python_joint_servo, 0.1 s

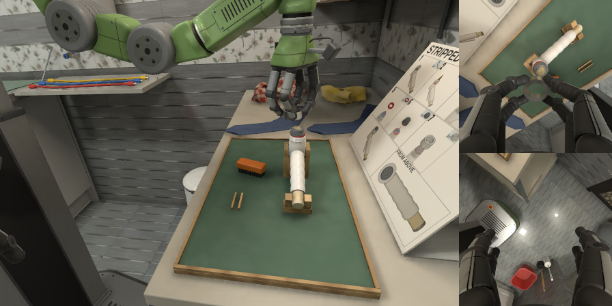R joints 6 -44 79 83 126 146 158, 404 -212 137, 11 6 -99, 76 -65 5, 126, tips 18 -74 147, 18 74 147, -18 74 147, -18 -74 147. L joints 12 23 36 59 104 165 153, 586 306 167, 0 0 -100, -49 -87 0, 21, tips 19 19 146, 18 -18 146, -18 -18 145, -18 19 146. Torso joints 749. Base. Camera 686 -239 360, -38 80 -47, 92 39 -7
right.servo_j([0.103, -0.771, 1.380, 1.446, 2.204, 2.540, 2.756])
right.gripper.move(0.126)
right.move_thumb(0.018, -0.074, 0.147)
right.move_index(0.018, 0.074, 0.147)
right.move_middle(-0.018, 0.074, 0.147)
right.move_ring(-0.018, -0.074, 0.147)
left.servo_j([0.210, 0.407, 0.633, 1.025, 1.822, 2.884, 2.673])
left.gripper.move(0.021)
left.move_thumb(0.019, 0.019, 0.146)
left.move_index(0.018, -0.018, 0.146)
left.move_middle(-0.018, -0.018, 0.145)
left.move_ring(-0.018, 0.019, 0.146)
torso.move(0.749)
base.move(0.000, 0.000, 0.000)

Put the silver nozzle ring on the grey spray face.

left.servo_j([0.177, 0.489, 0.502, 1.068, 1.844, 2.862, 2.919])
left.gripper.move(0.006)
left.move_thumb(0.019, 0.011, 0.143)
left.move_index(0.018, -0.008, 0.142)
left.move_middle(-0.018, -0.007, 0.141)
left.move_ring(-0.018, 0.009, 0.142)
